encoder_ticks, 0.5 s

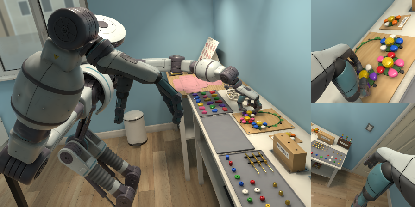R joints 16 82 65 97 87 -105 0, 475 -702 1300, 0 0 -100, 100 0 0, 119, tips 21 -14 152, 30 130 154, 6 130 155. L joints 106 43 -83 90 58 -57 38, 873 166 877, 0 0 -100, -96 27 0, 12, tips 26 -35 133, 26 -80 135, 9 -55 80. Torso joints 409. Camera 610 -1231 1546, -19 91 -37, 98 15 -13
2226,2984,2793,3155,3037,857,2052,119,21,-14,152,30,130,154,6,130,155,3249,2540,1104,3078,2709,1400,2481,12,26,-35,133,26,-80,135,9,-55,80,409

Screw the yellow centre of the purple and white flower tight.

2226,2985,2793,3154,3037,857,2051,119,21,-14,152,30,130,154,6,130,155,3256,2543,1099,3033,2866,1464,2217,0,25,-45,129,28,-71,131,9,-55,79,408
